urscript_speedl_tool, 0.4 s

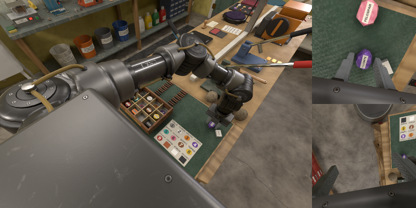R 340 271 -7, 0 100 0, -74 0 67, 110. L 301 648 321, 0 100 0, 74 0 -68, 40. Base. Head 42 55. Camera 686, 0 82 57, 100 0 0

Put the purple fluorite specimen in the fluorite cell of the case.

speedl(in_tool([0.000, 0.000, 0.000, 0.00, 0.00, 0.00]), a=5) # right
rq_move(0) # right
speedl(in_tool([0.000, 0.000, 0.000, 0.00, 0.00, 0.00]), a=5) # left
rq_move(176) # left
set_base([0.000, 0.000, 0.000])
set_head([0.00, 0.00])
